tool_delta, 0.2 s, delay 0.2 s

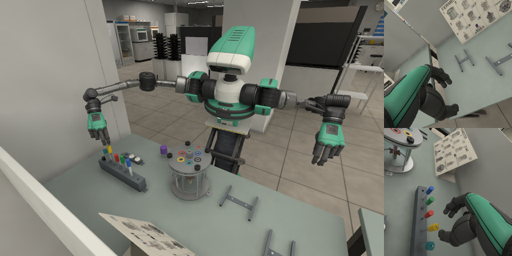R -422 473 695, -1 100 -1, 47 0 -88, 35, tips 15 22 125, 24 71 125, 6 71 125, -10 40 66, -21 39 60. L 476 440 519, -1 100 0, 45 0 89, 46, tips 15 -16 124, 24 -77 125, 6 -77 125, -10 -40 66, -22 -39 60. Base. Camera 703, 0 51 86, 100 1 0

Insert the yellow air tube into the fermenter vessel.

R502497513500500500501t500500500i500500500m500500500r500500500l500500500 L500500500500500500499t500500500i500500500r500500500l500500500 B500500500
